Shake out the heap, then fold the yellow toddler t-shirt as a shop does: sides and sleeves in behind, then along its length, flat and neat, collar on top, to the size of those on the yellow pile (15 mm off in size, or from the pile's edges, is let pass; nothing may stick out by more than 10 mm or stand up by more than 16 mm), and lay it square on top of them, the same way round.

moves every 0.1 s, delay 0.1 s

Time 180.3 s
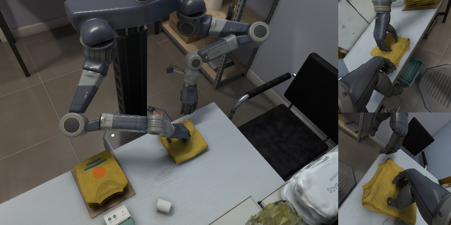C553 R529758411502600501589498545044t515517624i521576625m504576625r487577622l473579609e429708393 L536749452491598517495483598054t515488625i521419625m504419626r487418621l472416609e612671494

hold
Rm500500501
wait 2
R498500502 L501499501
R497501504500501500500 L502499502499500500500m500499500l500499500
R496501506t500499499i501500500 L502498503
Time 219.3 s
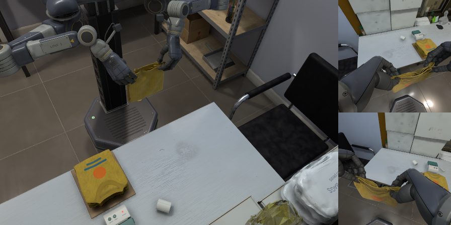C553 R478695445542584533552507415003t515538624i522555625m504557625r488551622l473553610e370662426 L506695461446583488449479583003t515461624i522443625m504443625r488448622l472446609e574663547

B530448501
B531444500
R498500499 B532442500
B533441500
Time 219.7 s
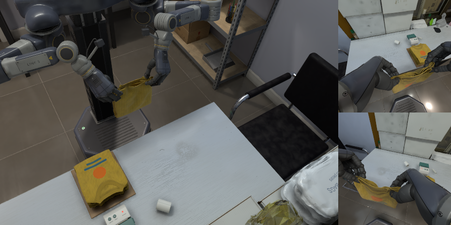C553 R465695421542585533552507415003t515538624i522555625m504557625r488551622l473553610e357662403 L492695437446583487449479583003t515461624i522443625m504443625r488448622l472446609e561664525

B533441501
B532442501
B531444500
B530447500
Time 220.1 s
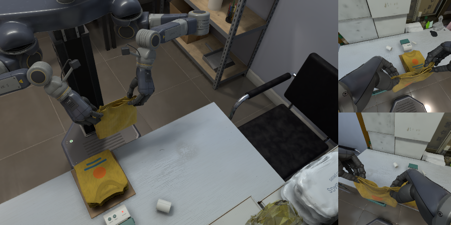C553 R450696395542584533552507415003t515538624i522555625m504557625r488551622l473553610e342662377 L477695411446583487448479583003t515461624i522443625m504443625r488448622l472446609e546664499

B528451501
B525456501
B521461500
B518467500
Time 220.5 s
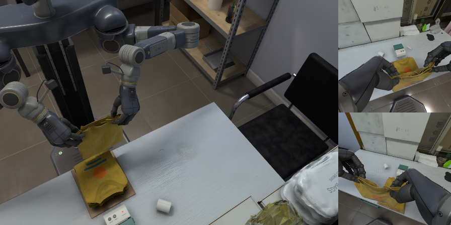C553 R438696373542584533552507415003t515538624i522555625m504557625r488551622l473553610e330662355 L465695390446583488448479583003t515461624i522443625m504443625r488448622l472446609e534663477

B514475500
B510483500
B506490500
L502500503500500501500
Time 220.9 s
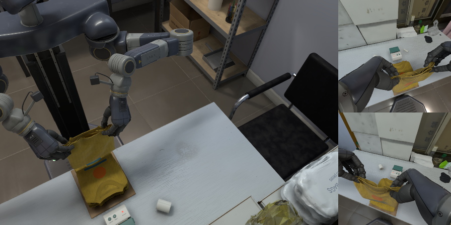C553 R432696363542584533552507415003t515538624i522555625m504557625r488551622l473553610e323662343 L459695380446583488448479583003t515461624i522443625m504443625r488448622l472446609e527663466

hold
L500499502
hold
hold
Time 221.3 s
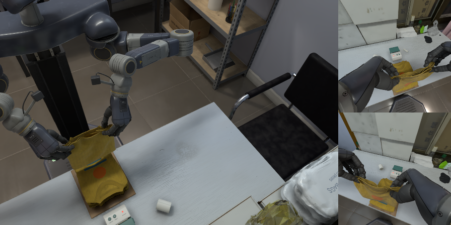C553 R432695364542585533552507415003t515538624i522555625m504557625r488551622l473553610e323662342 L460694380445583487448478583003t515461624i522443625m504443625r488448622l472446609e527664465

hold
hold
hold
hold
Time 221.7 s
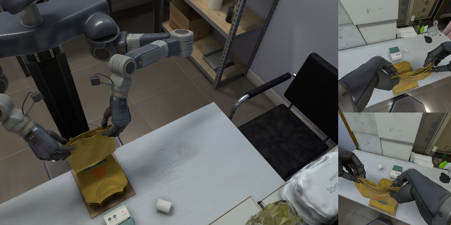C553 R432695363542584533552507415003t515538624i522555625m504557625r488551622l473553610e323662342 L460695380445583488448478583003t515461624i522443625m504443625r488448622l472446609e527664465

hold
hold
hold
hold
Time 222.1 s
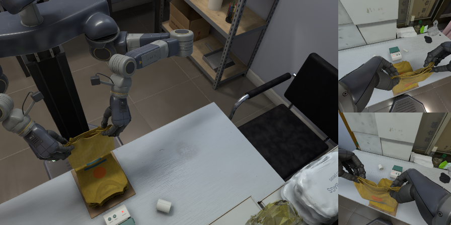C553 R432695363542584533552507415003t515538624i522555625m504557625r488551622l473553610e323662342 L460695380445583488448478583003t515461624i522443625m504443625r488448622l472446609e527664465

hold
hold
hold
hold
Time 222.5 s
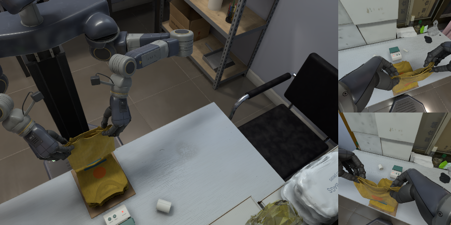C553 R432695363542584533552507415003t515538624i522555625m504557625r488551622l473553610e323662342 L460695380445583488448478583003t515461624i522443625m504443625r488448622l472446609e527664465

hold
hold
hold
hold
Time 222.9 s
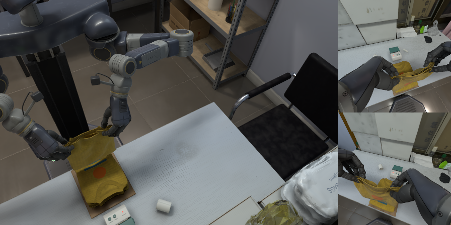C553 R432695363542584533552507415003t515538624i522555625m504557625r488551622l473553610e323662342 L460695380445583488448478583003t515461624i522443625m504443625r488448622l472446609e527664465

hold
hold
hold
hold
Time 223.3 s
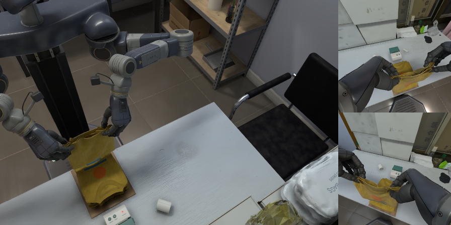C553 R432695363542584533552507415003t515538624i522555625m504557625r488551622l473553610e323662342 L460695380445583488448478583003t515461624i522443625m504443625r488448622l472446609e527664465

hold
R498500502501500501500 L498501502501501500500
R496502504 L497502504502501501500
R495503505502501502500 L495503505503501502500
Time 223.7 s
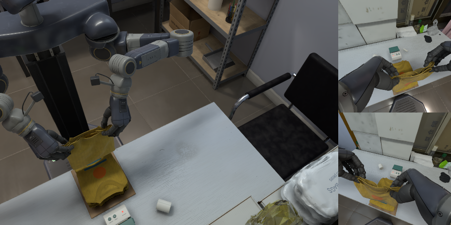C553 R431696364541585534552508415003t515538624i522555625m504557625r488551622l473553610e323662342 L459695380445583489449477583003t515461624i522443625m504443625r488448622l472446609e527664464

R495503505504501502500 L495504505503500502500
R495504505504500502500 L495504505504500502500
R494505505504500503500 L494505505504500502500
R494506505505500503500 L495506505505500503500
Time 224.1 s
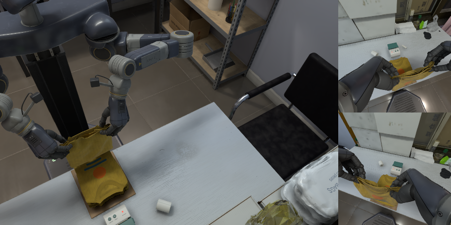C553 R429698366539584538551514415003t515538624i522555625m504557625r488551622l473553610e322663342 L457697382442581494450471582003t515461624i522443625m504443625r488448622l472446609e527664464

R495506505505499503500 L496506505505500503500
R496506505505499503500 L496506505505500503500
R497506505505500503500 L496507505505500503500
R497507504505500503500 L497507504505500503500
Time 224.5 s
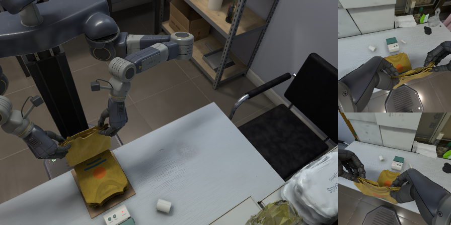C553 R427700368535583544551522417003t515538624i522555625m504557625r488551622l473553610e321665343 L455699384439579499451464580003t515461624i522443625m504443625r488448622l472446609e527666462

R498507504504500503500 L498507504504500502500
R498506503504500503500 L498506503504500502500
R498505503504500502500 L498505502504500502500
R499505502503500501500 L499505502503500502500
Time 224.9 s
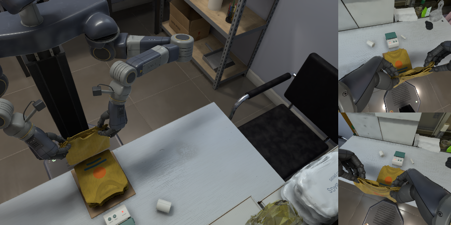C553 R426703369531581550550531419003t515538624i522555625m504557625r488551622l473553610e322666342 L454703386435576505453455576003t515461624i522443625m504443625r488448622l472446609e527667461

R499504502502500501500e501498500 L499504502502500501500
R499502502501500501500 L499501501501500501500
L500500501
hold
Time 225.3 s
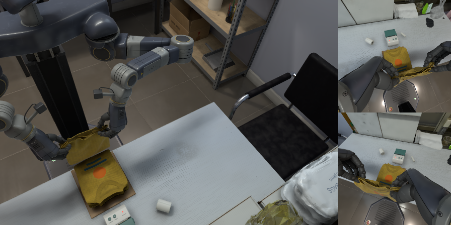C553 R426705370530580552549534420003t515538624i522555625m504557625r488551622l473553610e322666342 L454704386434575507454452575003t515461624i522443625m504443625r488448622l472446609e527668461

R500499500
hold
hold
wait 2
R500503501501500501500 L500503501501500500500
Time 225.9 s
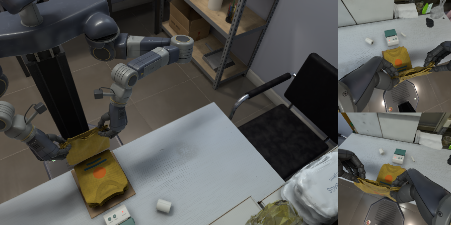C553 R426705370530580552549534420003t515538624i522555625m504557625r488551622l473553610e322666342 L454704386434575507454453575003t515461624i522443625m504443625r488448622l472446609e527669461

R501507501 L500507501e501501502
R501509500502501501500 L501509500502500501500
R501508498502501501500 L502509498502500502500
R503508495502500502500 L503509496502500502500
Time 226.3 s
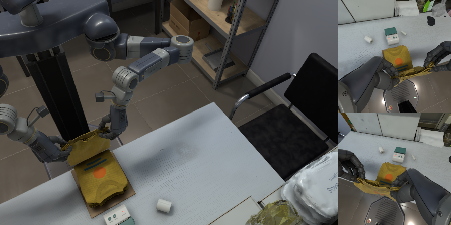C553 R427708369529579554548537420003t515538624i522555625m504557625r488551622l473553610e323667342 L454707386433574509455450574003t515461624i522443625m504443625r488448622l472446609e527669461

R505508493502500502500 L504508493502500501500
R506508491503500501500 L505508490503500501500
R506508489503500501500 L506508489503500501500
R506508488502500502500 L507508489503500501500
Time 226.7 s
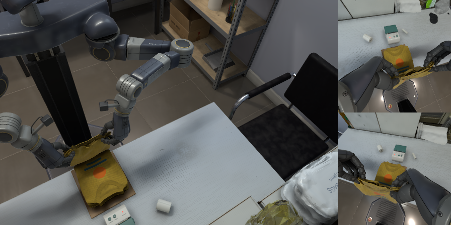C553 R429712366527577557547541422003t515538624i522555625m504557625r488551622l473553610e325670341 L457711382431572512456446572003t515461624i522443625m504443625r488448622l472446609e527672459

R507508488502500502500 L508508488502500502500
R508509488503500501500 L508509487502500502500
R508509487503500502500e509503496 L508509487503500501500e499502488
R508509486503500502500e511502495 L508510487504500501500e499501488
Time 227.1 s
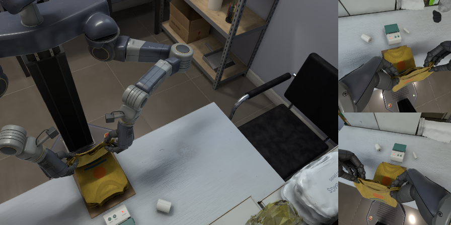C553 R432715361526576560546545424003t515538624i522555625m504557625r488551622l473553610e328672339 L460715377429569514458443570003t515461624i522443625m504443625r488448622l472446609e526675455

R508510486503500502500e511505495 L508511486504499502500e498504488
R508512486504500503500e512507495 L508512486504499503500e497507487
R509513485505500503500e514507495 L509513485504500503500e497507486
R509513486506500503500 L509513486505500503500
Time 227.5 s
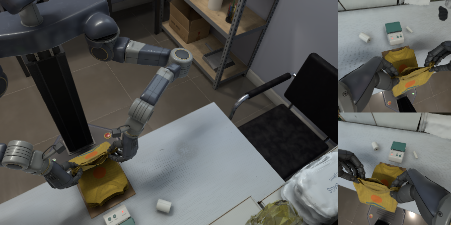C553 R436721353522573565544552427003t515538624i522555625m504557625r488551622l473553610e333674337 L464720370427565519460436566003t515461624i522443625m504443625r488448622l472446609e526676450

R507513488505500503500 L508513487506500503500
R506512489505500503500 L506512489506500503500
R506511491506501504500 L505511491505500504500
R505510492506501504500 L505510492506500504500
